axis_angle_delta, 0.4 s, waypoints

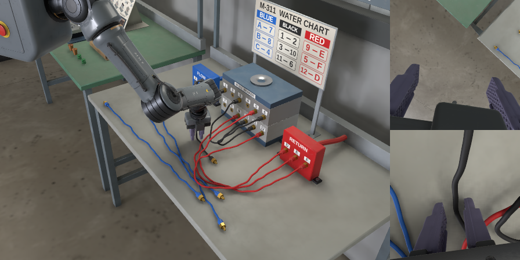R 364 -415 812, 16 14 -98, 63 -77 -1, 26. L 535 396 1439, 0 0 -100, 0 -100 0, 94. Base. Camera -764 -975 1771, 72 36 -59, 44 -90 -1

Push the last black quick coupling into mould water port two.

right position: 0.0 -0.1 -1.4; rotation: -0.74 -0.65 -0.14 0.2
left position: 0.0 0.0 0.0
base: 0.0 0.0 0.0
